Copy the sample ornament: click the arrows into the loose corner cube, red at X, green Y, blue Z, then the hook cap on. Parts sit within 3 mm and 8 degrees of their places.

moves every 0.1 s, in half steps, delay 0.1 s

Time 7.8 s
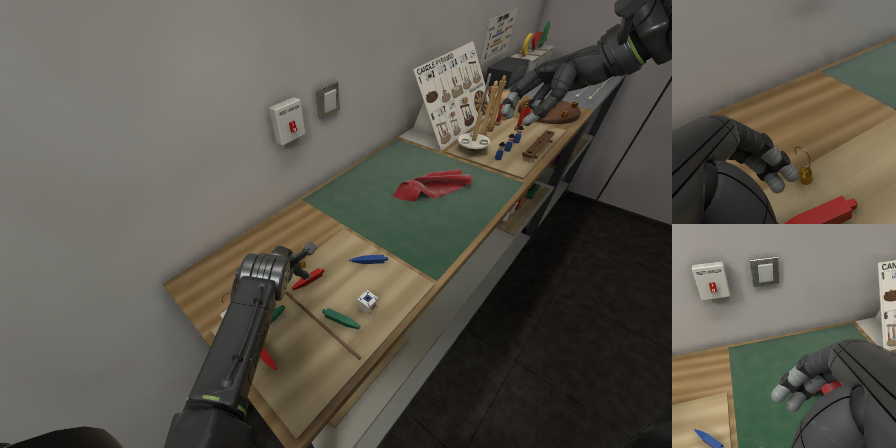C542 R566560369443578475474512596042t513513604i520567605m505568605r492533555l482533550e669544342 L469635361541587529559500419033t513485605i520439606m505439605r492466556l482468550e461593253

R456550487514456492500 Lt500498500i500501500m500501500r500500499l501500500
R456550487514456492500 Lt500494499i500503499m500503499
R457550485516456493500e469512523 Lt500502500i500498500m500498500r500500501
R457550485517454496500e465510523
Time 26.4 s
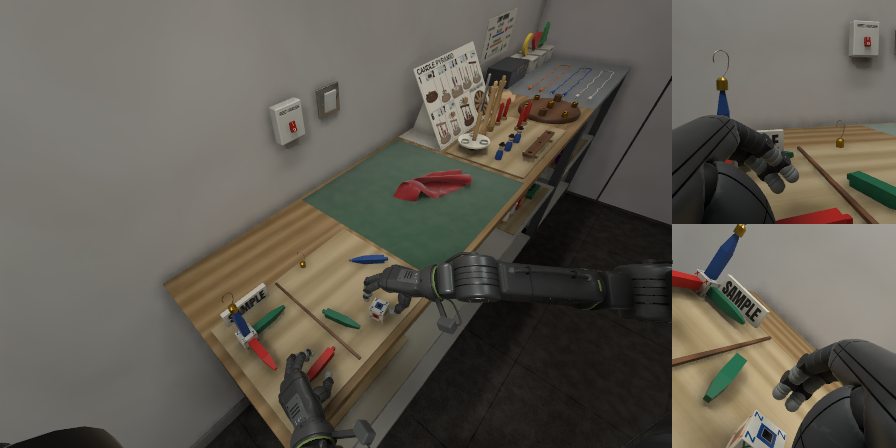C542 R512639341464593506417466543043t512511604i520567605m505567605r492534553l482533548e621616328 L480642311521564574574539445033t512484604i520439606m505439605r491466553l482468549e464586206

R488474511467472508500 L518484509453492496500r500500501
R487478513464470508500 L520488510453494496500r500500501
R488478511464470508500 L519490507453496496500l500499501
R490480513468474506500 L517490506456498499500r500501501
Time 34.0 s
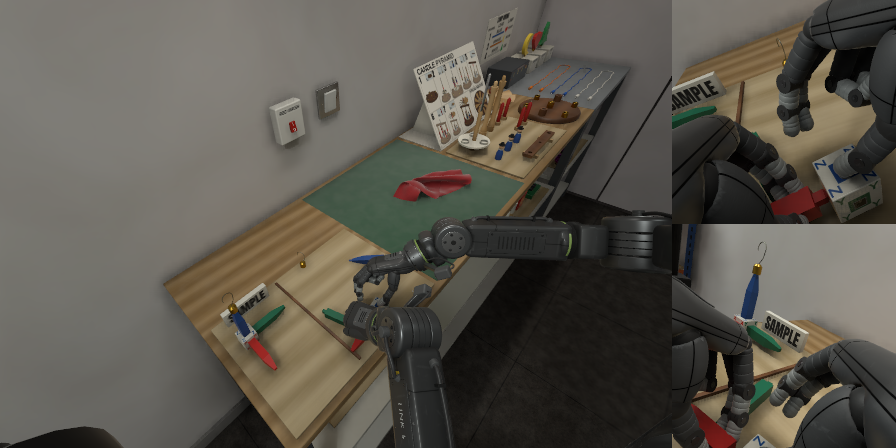C542 R507640344463585462408473528030t511518604i520561605m505561605r492534556l482533550e617604340 L505647334516595528586501450010t510475604i519453605m506451606r491464547l482465543e520631238

Rt492488499 L510500514
L508500510500500500500t508480493
Rt494490500 L502500504
Rt495491500 L499500497t510479493i499510496
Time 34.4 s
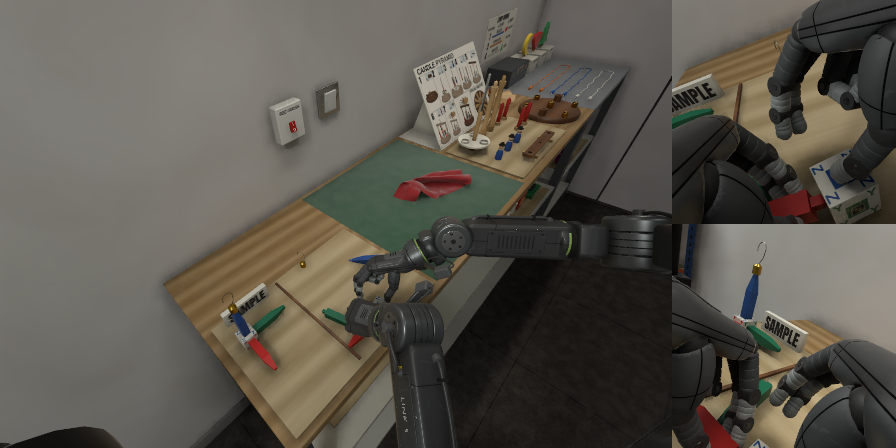C542 R507640344464585462408473528033t510516604i520561605m505561605r492534556l482533550e617604340 L506647335515595528587501450010t508474604i519454605m505450606r491464547l482465543e520631239

Rt496491501 L497500493
Rt496492501 L496500491
Rt496492501
hold
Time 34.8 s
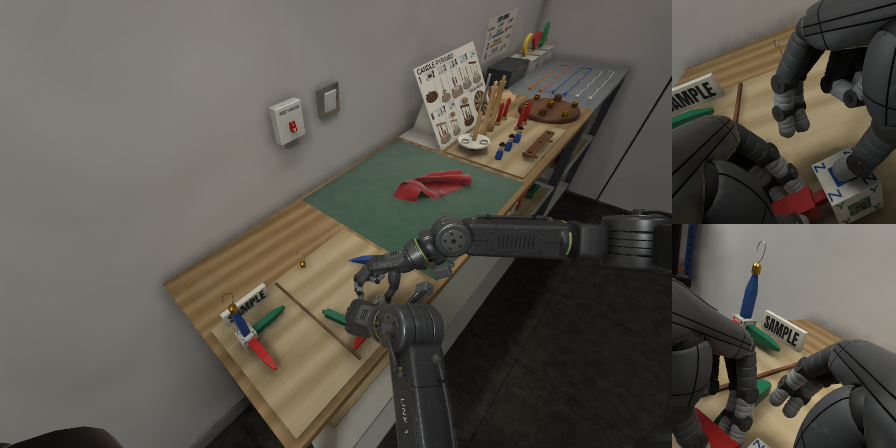C542 R507640344464585462408473528032t511517604i520561605m505561605r492534556l482533550e617604340 L506647334516595528586501450010t512475604i521453605m505452606r491464547l482465543e520631238

Rt496492500
hold
Rt497492500
Rt496492501 L498500499
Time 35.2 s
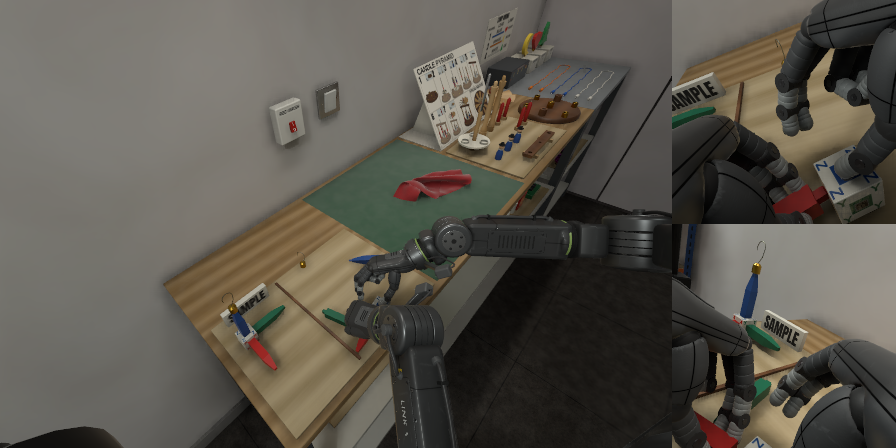C542 R507640344464585462408473528031t512517604i520561605m505561605r492534556l482533550e617604340 L505647334516595528586501450010t513475604i521453605m505452606r491464547l482465543e520631238

Rt496492501
hold
Rt496492500
L497500498t503478492i497512495m500509496
L496500495
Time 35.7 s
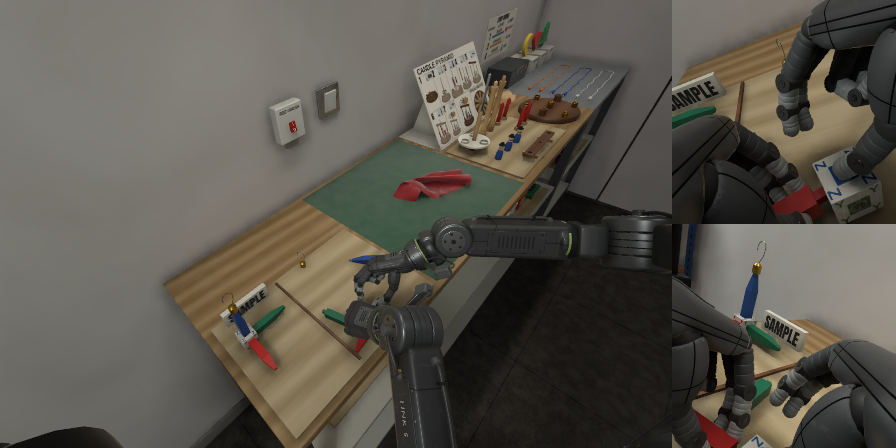C542 R507640344464585462408473528031t513518604i520561605m505561605r492534556l482533550e617604340 L505647334516595528586501450010t513475604i521453605m505452606r491464547l482465543e520631238

L495498490
Rt495493501 L492498486
L491500485
L491500485
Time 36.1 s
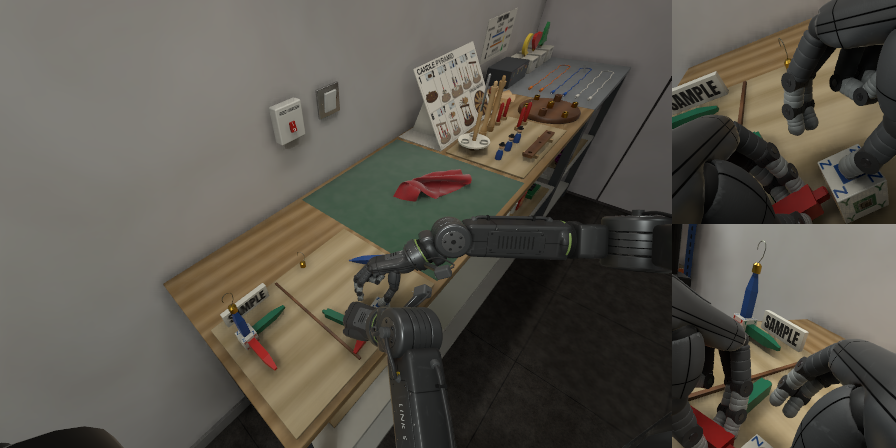C542 R507640344464585462408473528031t513518604i520561605m505561605r492534556l482533550e617604340 L504647332516595528586501450010t513475604i521453605m506452606r491464547l482465543e519631236

L493500489
hold
Rt495493500
hold
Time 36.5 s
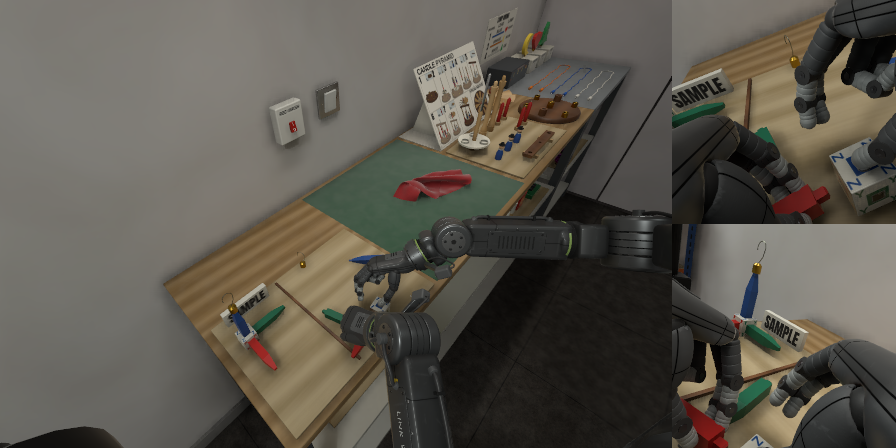C542 R507640344464585462408473528030t513518605i520561605m505561605r492534556l482533550e617604340 L503647331516595528586501450010t513475604i521453605m506452606r491464547l482465543e519631235

hold
L498500499
hold
L497500498
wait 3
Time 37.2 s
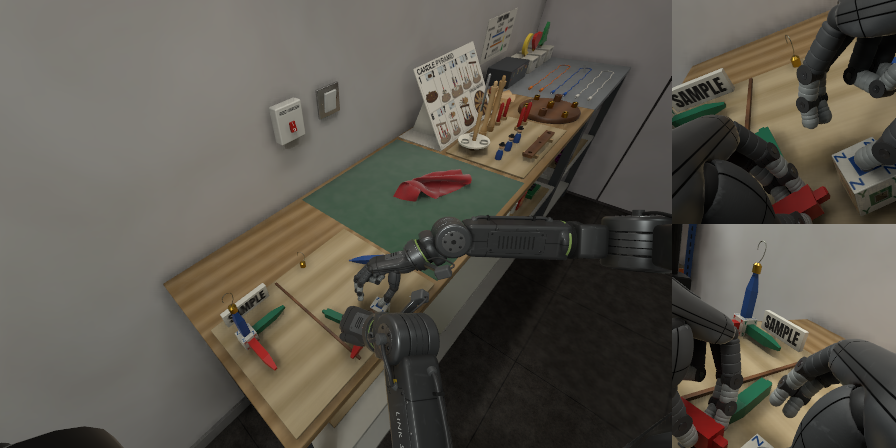C542 R507640344464585462408473528030t513518604i520561605m505561605r492534556l482533550e617604340 L503647331516595528586501450010t513475604i521453605m506452606r491464547l482465543e519631234

Rt495494500 L501500503496502502500e519502512
L503500507491504506500e538504522
L506498513489508510500e563504535
Rt495494501 L509498515486508510500e572500540
L509498515490506508500e557498533
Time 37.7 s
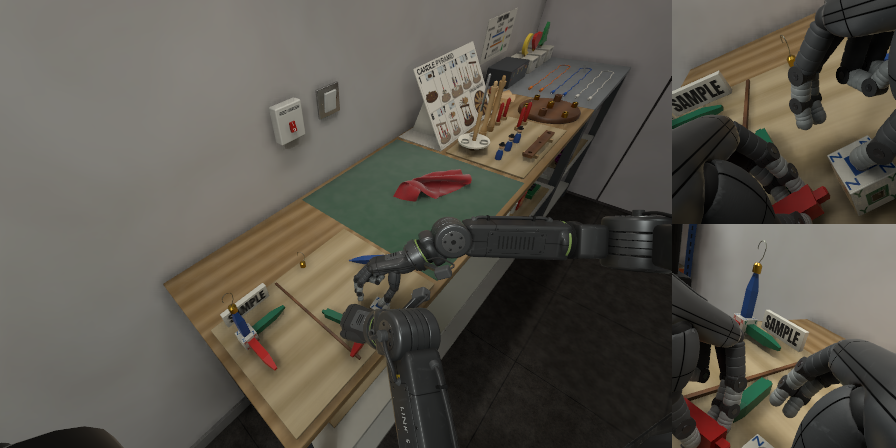C542 R507641344464585462408473528030t513518604i520561605m505561605r492534556l482533550e617604340 L504647332513596524585502447010t513475604i520453605m506452606r491464547l482465543e527631239

Rt495494501 L509498512
L507498511
L507500511
L509500512
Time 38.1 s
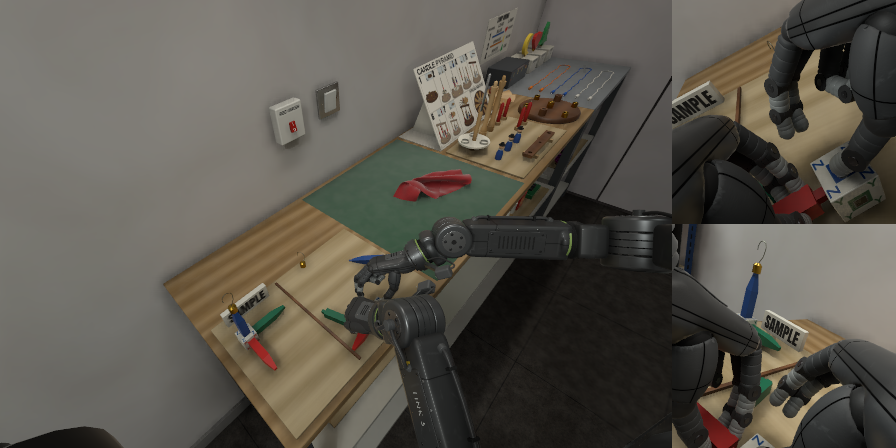C542 R507640344464585462408473528030t513518604i520561605m505561605r492534556l482533550e617604340 L505647334511597520584502445010t513475604i520453605m506452606r491464547l482465543e531631243

L509500512
L508500510
Rt495494500 L505500508
R499512494 L502500504
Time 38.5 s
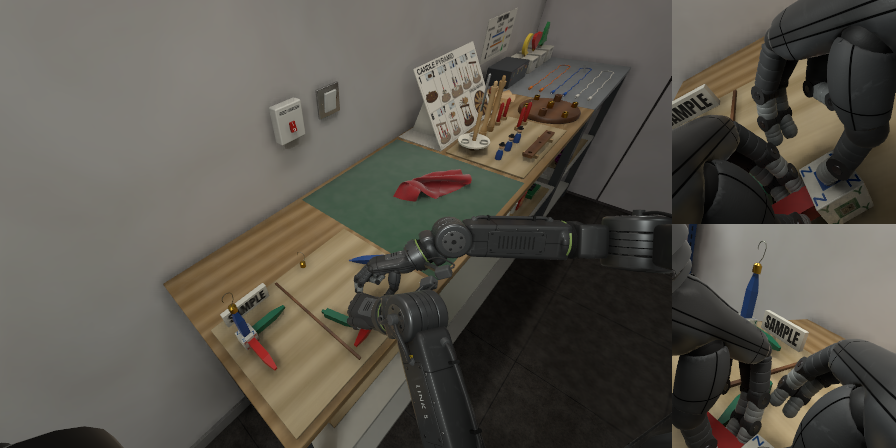C542 R507640344464585462408473527030t512518604i520561605m505561605r492534556l482533550e617604340 L506647336510597520584502446010t512475604i520453605m506452606r491464547l482465543e532631244

L500500500
L499500494
Rt496495501 L495500492
L495500492
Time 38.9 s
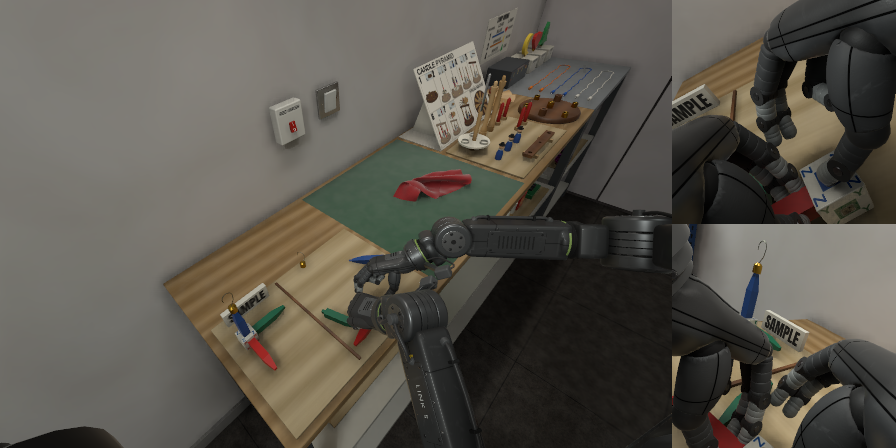C542 R507640344464585462408473528030t512518604i520561605m505561605r492534556l482533550e617604340 L506647336510597520584502446010t512475604i520453605m506452606r491464547l482465543e532631244

hold
hold
hold
hold
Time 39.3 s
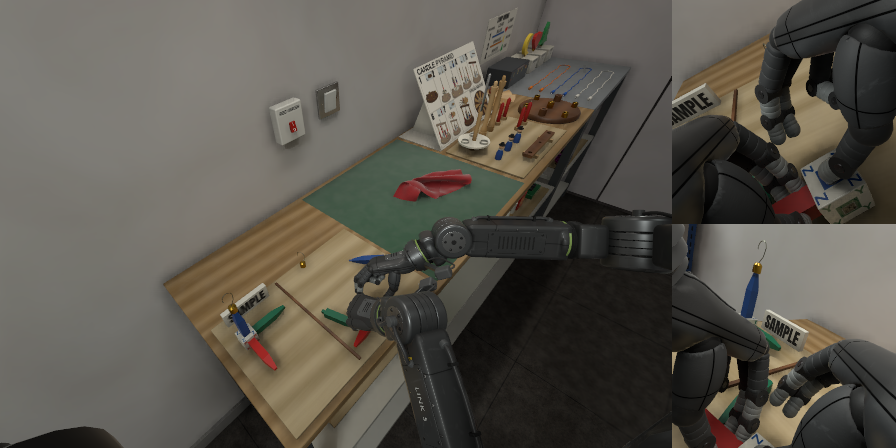C542 R507641344463585462408473528029t514519605i520561605m505561605r492534556l482533550e617604340 L506647335511597520584502446010t512475604i520453605m506452606r491464547l482465543e532631243

hold
Rt494494500 Lt502489497i499506498m499505498
L499500497500502500500t500501500i500501500m500501500
Rt493493500 Li500499500m500499500
Lt500501500i500498500m500498500
L498498499t500501500i500498500m500498500
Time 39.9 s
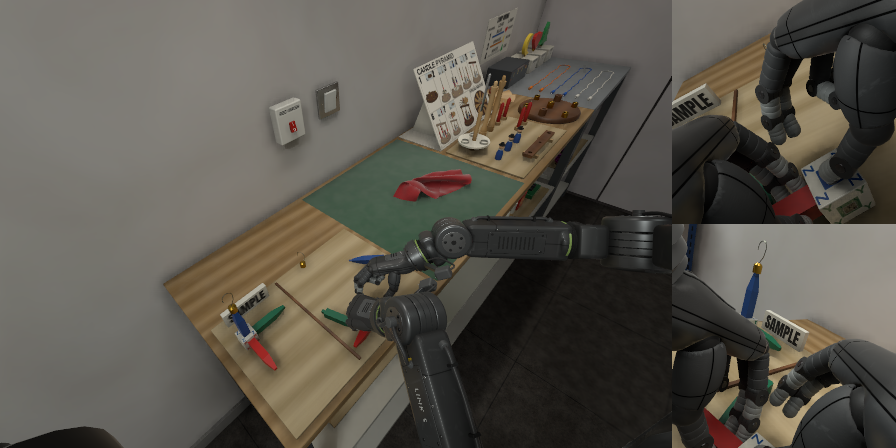C542 R507641344463585462408473528030t514519604i520561605m505561605r492534556l482533550e617604340 L506647335511597520583502445014t513477605i521451606m506450606r491464547l482465543e532631243

Rt493493500 L498492499t500503500i500498500m500497500e518500509
R493510493 L499480497t500507500i499490500m500490499r500500501l500501502e536496513
R486510492t493493500 L500470496502504501500t500507500i499490500m499490499r500502505e547494515
L501466494502512504500t500503500l501502505e534494507
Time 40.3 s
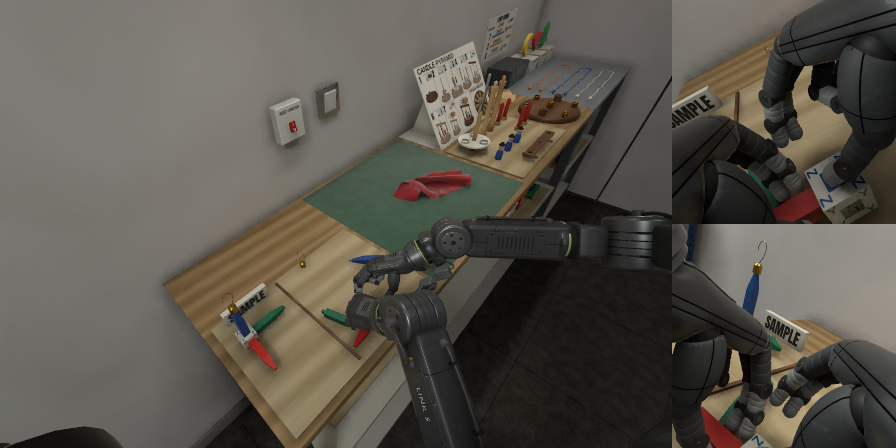C542 R506640343463585462408473528031t513517604i520561605m505561605r492534556l482533550e616604340 L506644335511597520583502444027t513483605i520443606m506442606r491465549l481466544e536630244

L503466492503520507500r500501503l500500503e508500495
R494508494 L505472489506530509500t500499500i500498500r500500502l500500503e462506474
R496502495t494496500 L508480486508538510500t500499500e423508457
R498494496 L510486485510542511500r500500502e403506444
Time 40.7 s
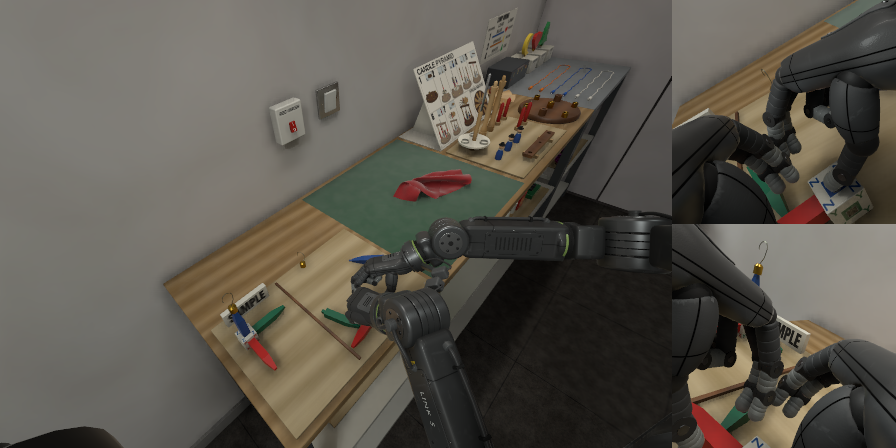C542 R506640343464585462408473528032t513516604i520561605m505561605r492534556l482533550e615604340 L507639334509597521575507435031t513483605i520439606m505439605r491466552l481466548e536630243

R498484496 L511488483511546512500e386498441
R498474496502496501500t495498500 L513490482513546510500r500500502l501500501e383490442
R498468496506492499500t499501500 L514490481513548510500
R496470495509486496500t504504500 L514490481514548508500
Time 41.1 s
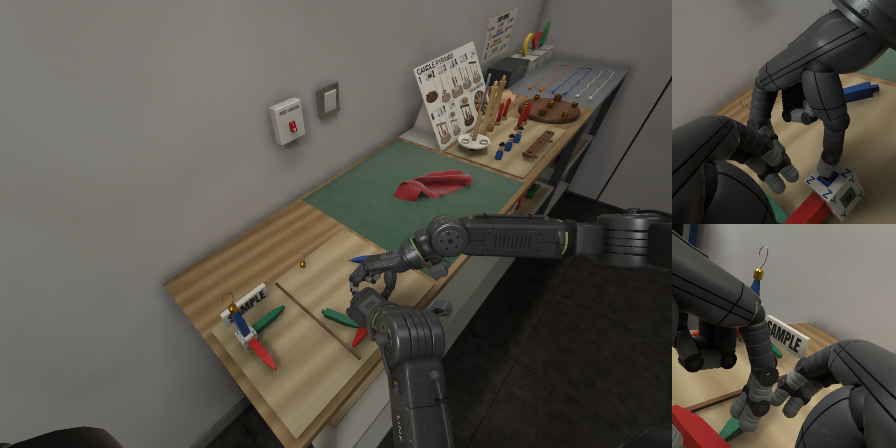C542 R505637343464586462407473526035t507514604i520561605m505561605r492534556l482533550e615603341 L509637331508596526552518416031t513482605i520439606m505439605r491466555l482466549e514630231

R493478496516478493500t505504500 L513490482514548508500l500501501
R490488496521472492500 L513490482515546507500
R487496494524466491500 L513490482516546505500
R487502494526464493500t501501500 L513490482517548503500
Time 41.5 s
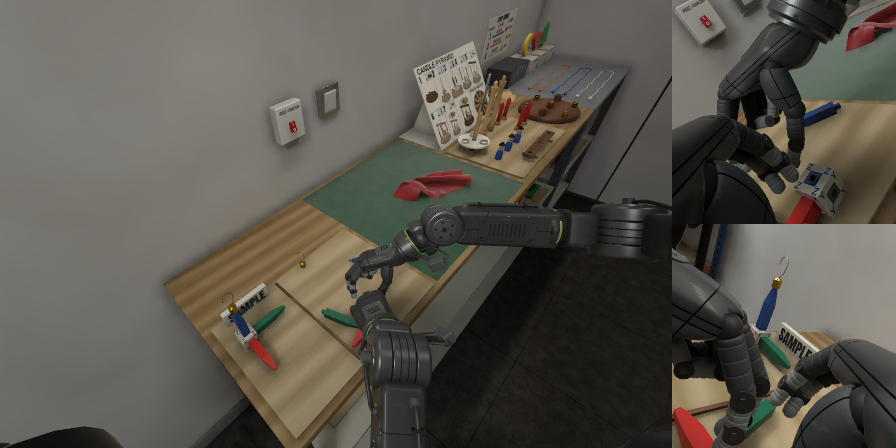C542 R504635343473591467404475509031t512517604i520561605m505561605r492534556l482533550e611599343 L511635329511595531526527407031t513482605i520439606m505439605r491466555l482467550e502626223

R485502493528464494500 L511490483515548502500
R486502496529464495500 L511490483515548502500
R487502494528464496500 L511490483516546501500
R487502494529462499500 L512490484517546499500
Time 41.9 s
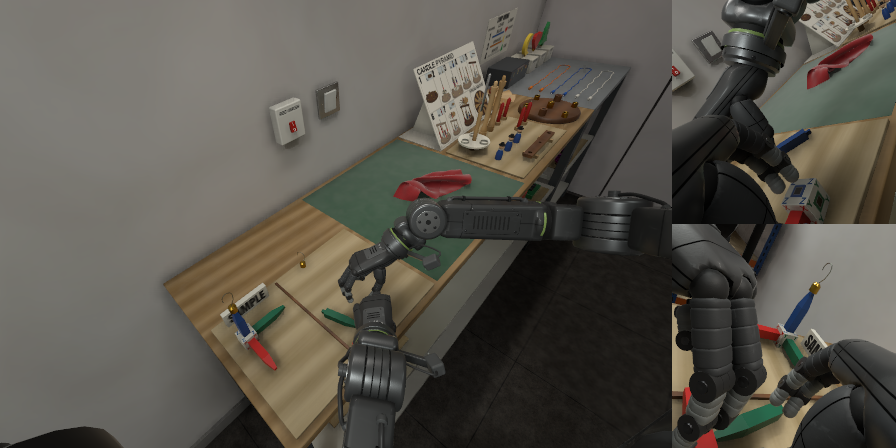C542 R501636342482596478404479484031t512518604i520561605m505561605r492534556l482533550e603595344 L513634326519592535499536407031t513482605i520439606m505439605r491466555l482467550e488618218

R489504495528462501500 L512490484517546499500
R489504495528462504500 L511490486515544498500
R489504495528464504500 L507492488514538497500
R490502494529464506500 L505494492511528497500
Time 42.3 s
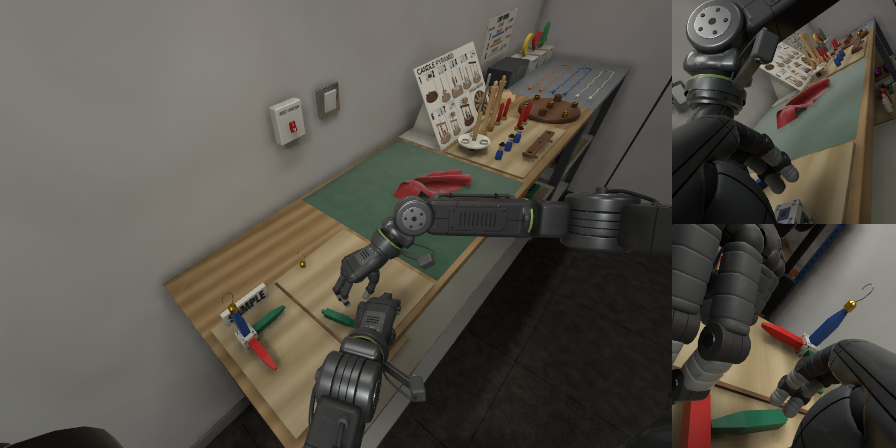C542 R499637342485598489409482462030t512518604i520561605m505561605r492534556l482533550e599594344 L515632324527589537478543412031t513482605i520439606m505439605r491466555l482467550e477609217

R492502495528462508500 L503496492507518497500
R492502495527462510500 L503498495503510499500
R492504495526462511500
R492504495525462513500e480492495
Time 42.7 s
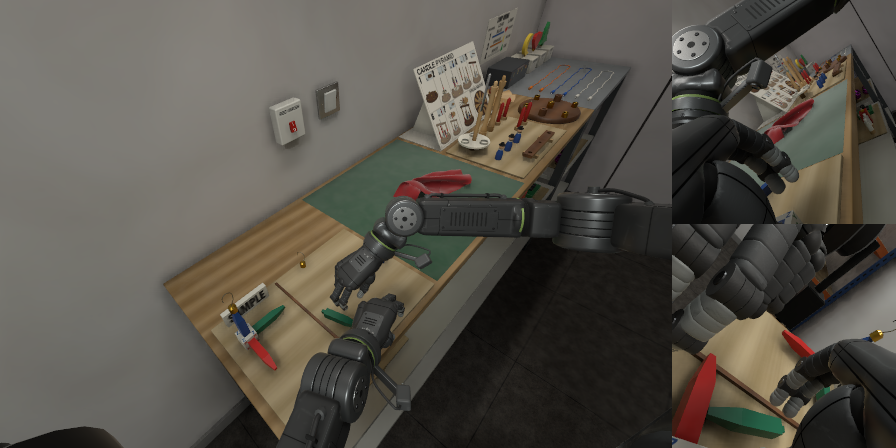C542 R497637342481598501421486441030t512518604i520561605m505561605r492534556l482533550e595592343 L515632323532587537470547417031t513482605i520439606m505439605r491466555l482467550e469601218

R493504496524462515500
R493504496522462514500
R493504496521464515500
R495504497518466516500
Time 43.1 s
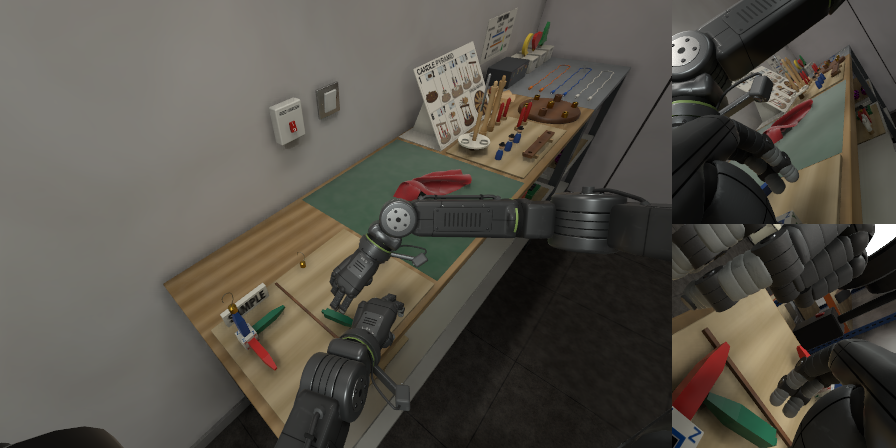C542 R495638341472596510438489423030t512518604i520561605m505561605r492534556l482533550e592591342 L515632323532587537469547417031t513482605i520439606m505439605r491466555l482467550e468601219

R495504497517470515500
R498502496511478512500 L503498499
R499500497509484508500
hold
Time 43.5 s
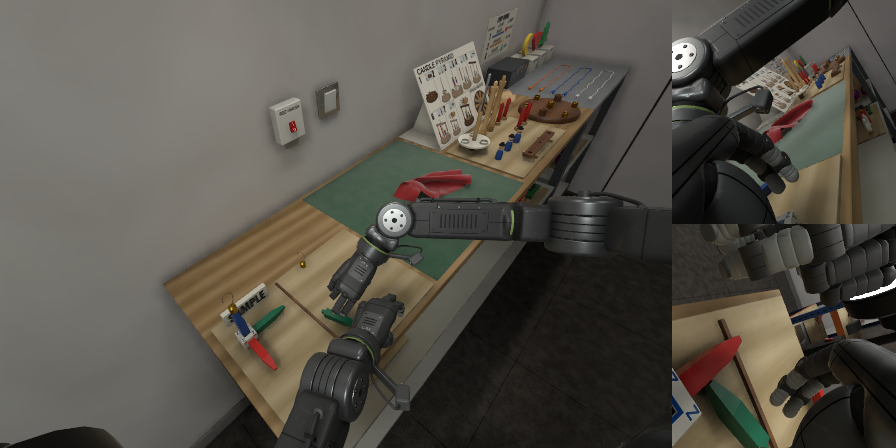C542 R493639341462592513453493412030t512518604i520561605m505561605r492534556l482533550e590592340 L515632323532587537469547417031t513482605i520439606m505439605r491466555l482467550e468601219

hold
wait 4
L506498499
hold
L506498499
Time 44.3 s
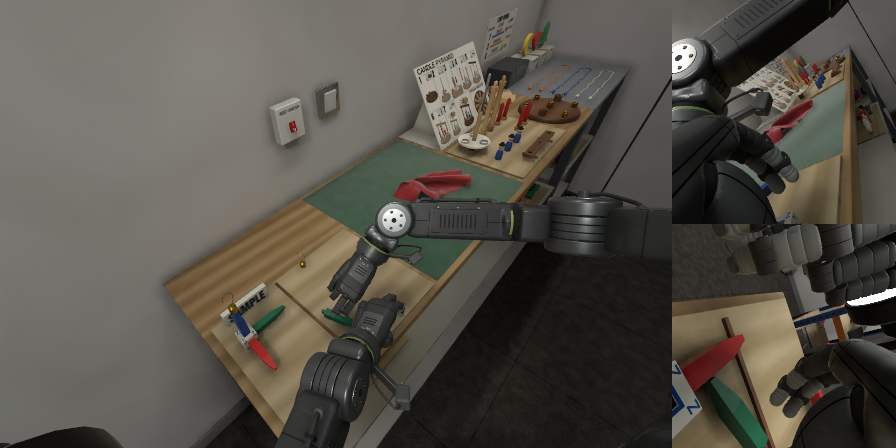C542 R493639341461591513454493411030t512518604i520561605m505561605r492534556l482533550e590592340 L516632323532587537469547417031t513482605i520439606m505439605r491466555l482467550e468601219

hold
L504498498
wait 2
R500506496
R495514492
R490526486
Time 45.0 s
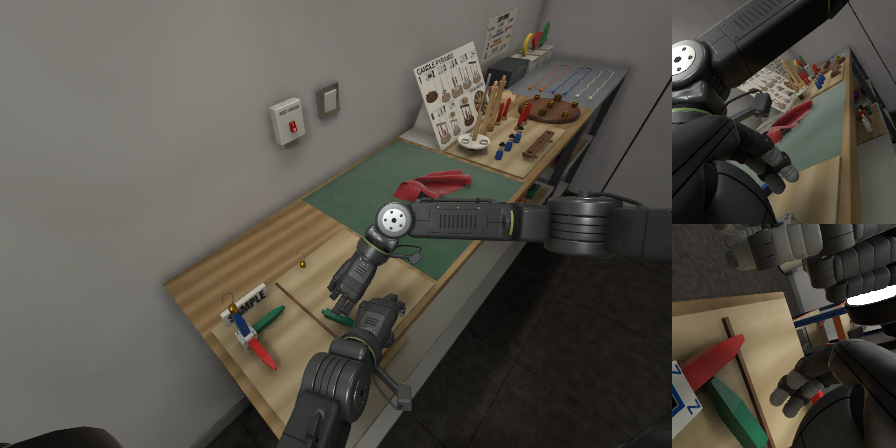C542 R493640341461591513454493411030t512518604i520561605m505561605r492534556l482533550e589593340 L516631323532587537469547417031t513482605i520439606m505439605r491466555l482467550e468601218

R486536484e473502486
R487540487e473498486
R490540494e474494489
R493530496e478494491
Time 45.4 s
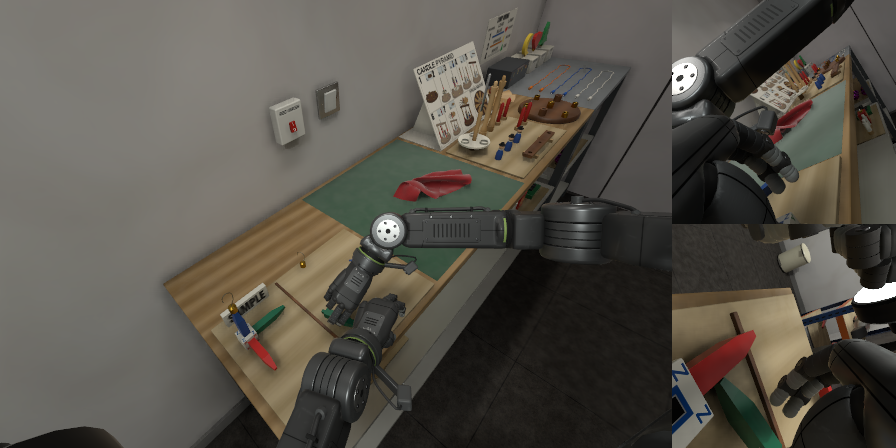C542 R490646339461591513454493411030t512518604i520561605m505561605r492534556l482533550e585593337 L516631323532587537469547417031t513482605i520439606m505439605r491466555l482467550e468601218

R497520501e483494494
R500508500
hold
hold
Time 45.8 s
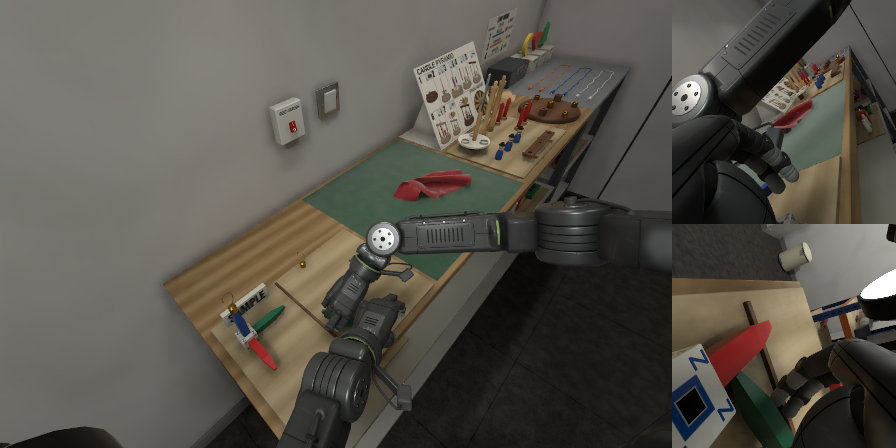C542 R489649339461591513454493411030t512518604i520561605m505561605r492534556l482533550e584592337 L516631323532587537469547417031t513482605i520439606m505439605r491466555l482467550e468601218

hold
R503504499t501504500i500496500m500496500
R503506499
Rt501505500m500496500e496498500
Rt500504500i500495500m500495500
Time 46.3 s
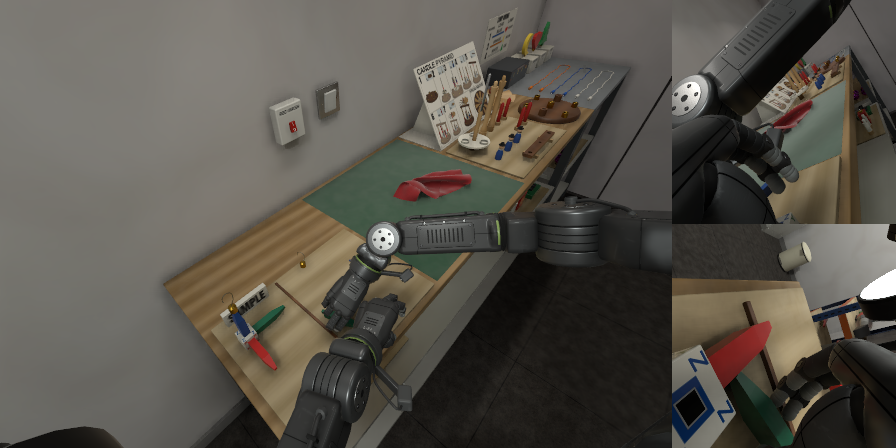C542 R489649339461591513454493411025t512521604i520560605m505557605r492534556l482533550e584592337 L516631323532587537469547417031t513482605i520439606m505439605r491466555l482467550e468601219

Rt500504500
Rt500504500i500495500m500495500
Rt500504500i500494500m500495500
Rt500504500m500495500
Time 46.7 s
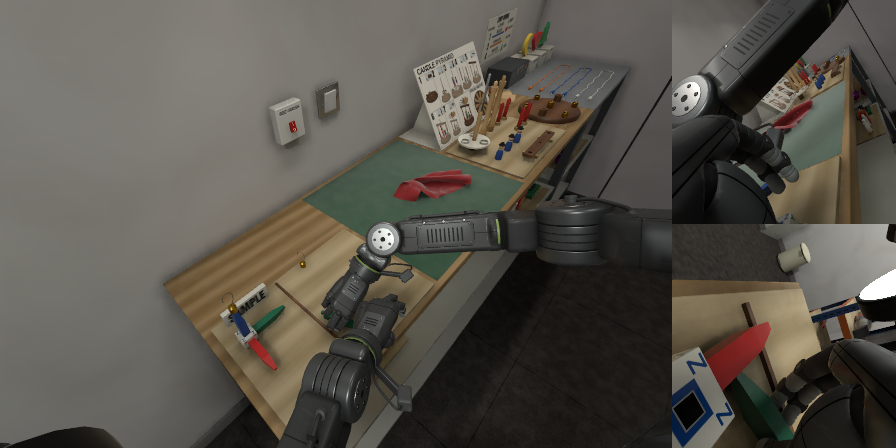C542 R489649338461591512455492411017t512525604i519558606m505552605r492534556l482533550e584591337 L516631323532587537469547417031t513482605i520439606m505439605r491466555l482467550e468601219

R503504502t500499500i500493499m499500500
R502502504t500499500i501492499m500501500e496494502
R504494505e500488507
R507480507i500493500
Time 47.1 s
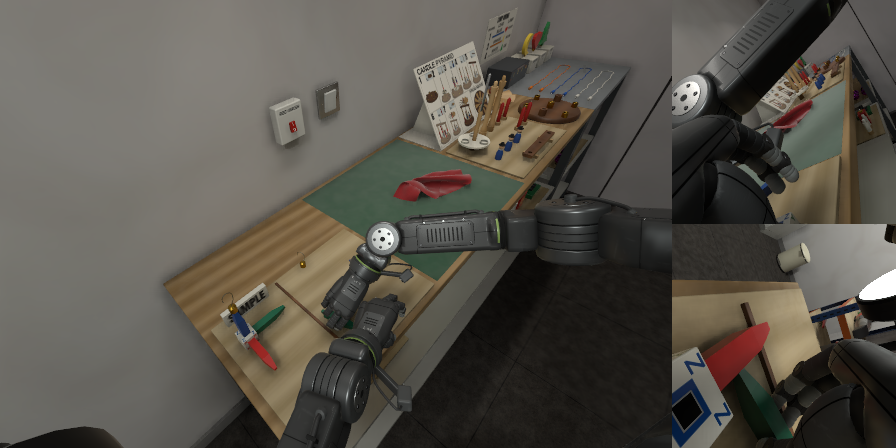C542 R489649338461591512455492411016t512525605i520555606m505552606r492534556l482533550e584591337 L516631323532587537469547417031t513482605i520439606m505439605r491466555l482467550e468601219

R516458512i500493500
R525438520i500494500 L501498498
R541424533500502500500t501504499i500497499m500498499 L490498501
R555418544500504500500t501510497i499497498m500496498r500500499l500500499 L471500505
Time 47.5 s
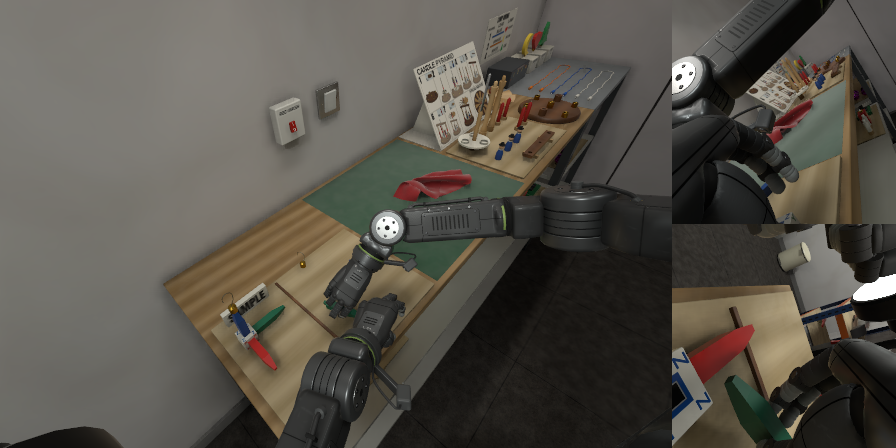C542 R492640342461591513454493411014t512524605i521548606m505552605r492534556l482533550e589587343 L515631323532587537469547417031t513482605i520439606m505439605r491466555l482467550e468601219

R575422546500506500500t502514496i498496498m499494498r500500497l500500498 L441500515500502500500
R591436543500508500500t502514496i498494498l501500498 L417502528
R604460529499510502500t502512497l501500498 L414502548
R611484510497510501500i499493497m500495498r500500498l501500498 L434502565
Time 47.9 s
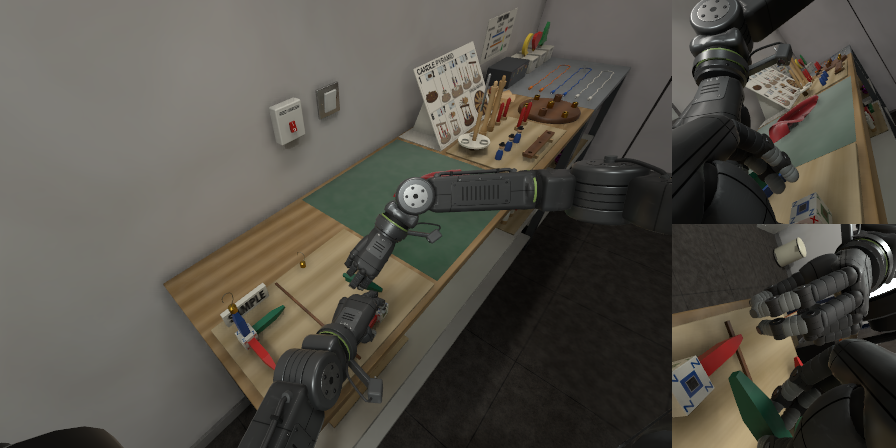C542 R506629349461591516450494414011t513526604i520550606m505551605r492534553l483533548e605582351 L503632328533587537468547417031t513482605i520439606m505439605r491466555l482467550e461593222

R608514485498510499500t501511497r500500498 L486502576
R600540461498508499500r500500498l500500498 L533502579502502501500
R580560436498508499500e580522493 L565508569
R559568421498508499500r500500498l500500498 L575514554
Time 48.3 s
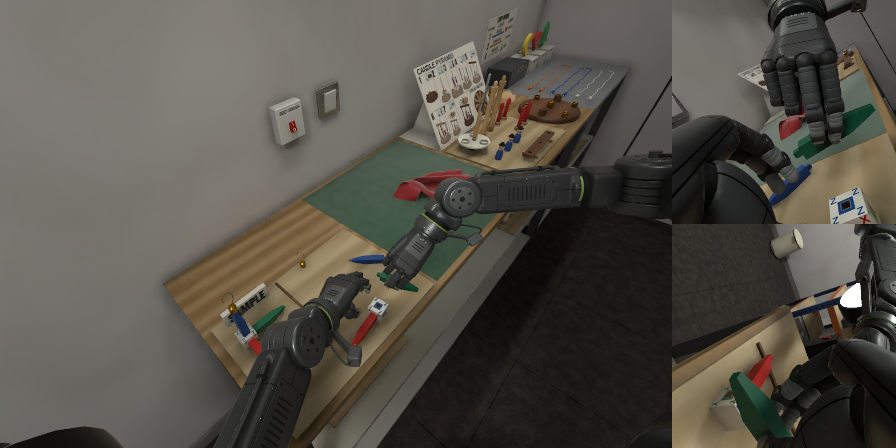C542 R523634345462591518445493417011t512526604i520549605m505550605r492534551l482533546e623585352 L504633341533587537467547418031t513482605i520439606m505439605r491466555l482467550e464600234

R532566419498508499500 L560526533
R512560425 L539532517
R495546447500504500500r500501498l500501499 L518532504
R487534468 L507528500
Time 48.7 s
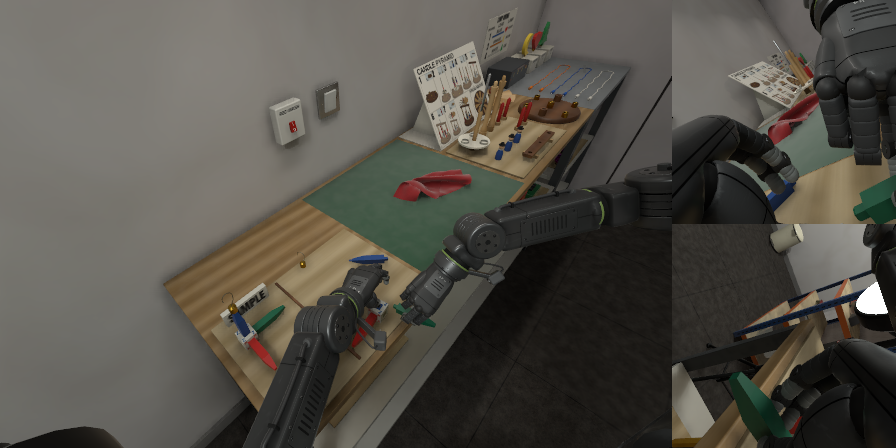C542 R527643334463591518442493419011t512526604i520549605m505550605r492534549l482533545e626588350 L512637345533587537467547418031t513482605i520439606m505439605r491466555l482467550e469606239

R487522487500502500500 L504520498
R490512496 L503514499
R494504501i499494498r499501499l500501499
Lt499505501
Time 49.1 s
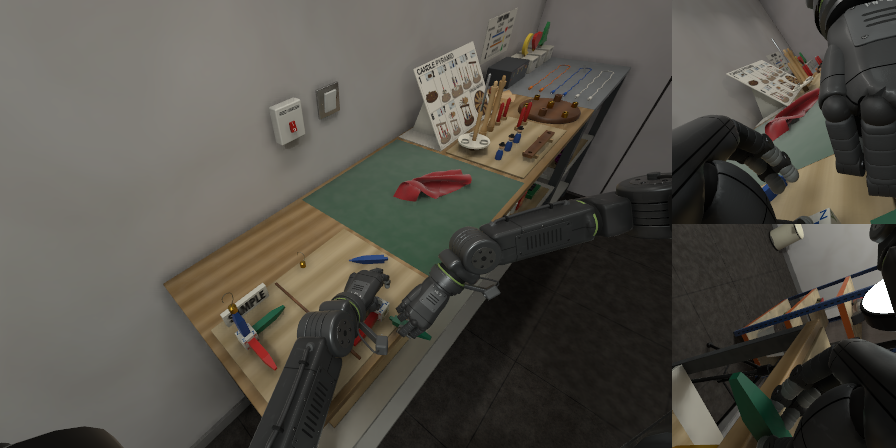C542 R524647331464591519441493420011t512526604i520549605m505550605r492535548l482534544e624592349 L512640345533587537468547418025t514477604i520439606m505439605r491466555l482467550e470607239

Lt498507501
Lt498509502
Lt497510502
Lt497512502
R502498501501500503500 Lt497513502
R505498503500502504500 Lt497514502
R506496506499502506500 Lt496515501
